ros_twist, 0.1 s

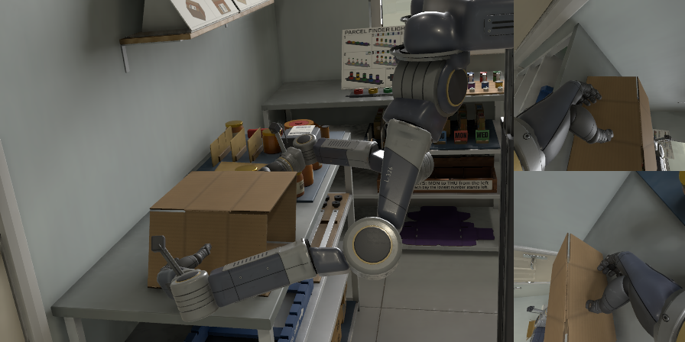R 531 -106 101, 7 100 0, 87 -6 -50, 67, tips 15 6 124, 21 88 125, 4 88 125, -12 89 122, -28 90 109. L 554 249 102, -6 -100 0, -86 6 50, 68, tips 15 -5 124, 21 -88 126, 4 -88 125, -12 -89 122, -27 -91 109. Base. Camera 80 1292 668, 27 -90 -33, -96 -25 -11

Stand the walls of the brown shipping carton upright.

right_twist: {linear: {x: -0.018, y: -0.011, z: -0.016}, angular: {x: 0.00, y: 0.00, z: 0.00}}
right_gripper: {position: 0.067}
right_thumb: {thumb_x: 0.000, thumb_y: 0.000, thumb_z: 0.000}
right_index: {index_x: 0.000, index_y: 0.000, index_z: 0.000}
right_middle: {middle_x: 0.000, middle_y: 0.000, middle_z: 0.000}
right_ring: {ring_x: 0.000, ring_y: 0.000, ring_z: 0.000}
right_little: {little_x: 0.000, little_y: 0.000, little_z: 0.000}
left_twist: {linear: {x: -0.015, y: -0.037, z: -0.018}, angular: {x: 0.00, y: 0.00, z: 0.00}}
left_gripper: {position: 0.068}
left_thumb: {thumb_x: 0.000, thumb_y: 0.000, thumb_z: 0.000}
left_index: {index_x: 0.000, index_y: 0.000, index_z: 0.000}
left_middle: {middle_x: 0.000, middle_y: 0.000, middle_z: 0.000}
left_ring: {ring_x: 0.000, ring_y: 0.000, ring_z: 0.000}
left_little: {little_x: 0.000, little_y: 0.000, little_z: 0.000}
cmd_vel: {linear: {x: 0.000, y: 0.000}, angular: {z: 0.00}}
